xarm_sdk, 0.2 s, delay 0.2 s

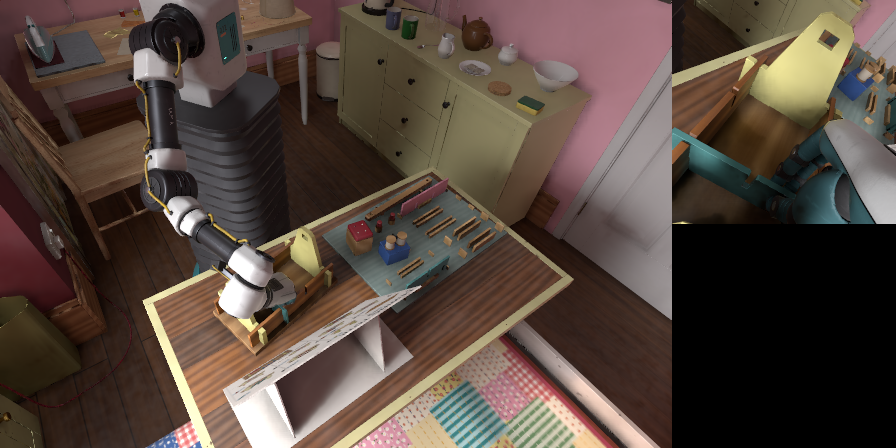R 395 -432 71, -15 6 -99, 32 95 1, 3, tips 15 36 125, 20 54 125, 4 54 125, -10 40 66, -22 39 59. Base. Camera 733 -888 966, -24 63 -74, 92 39 3
arm.set_servo_cartesian([395.4, -432.4, 71.0, 179.4, -9.6, 161.2])
arm.set_gripper_position(29)
arm.move_thumb(14.8, 35.6, 124.9)
arm.move_index(20.2, 53.8, 125.3)
arm.move_middle(3.8, 53.9, 124.8)
arm.move_ring(-9.7, 40.0, 65.6)
arm.move_little(-21.5, 39.1, 59.5)
base.move(0.0, 0.0, 0.0)

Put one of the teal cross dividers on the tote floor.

arm.set_servo_cartesian([395.3, -432.1, 100.0, 179.4, -9.7, 161.2])
arm.set_gripper_position(225)
arm.move_thumb(14.9, 25.7, 123.8)
arm.move_index(21.9, 67.1, 125.3)
arm.move_middle(3.7, 65.2, 124.6)
arm.move_little(-21.1, 39.2, 59.5)
base.move(-0.2, -0.1, 0.0)
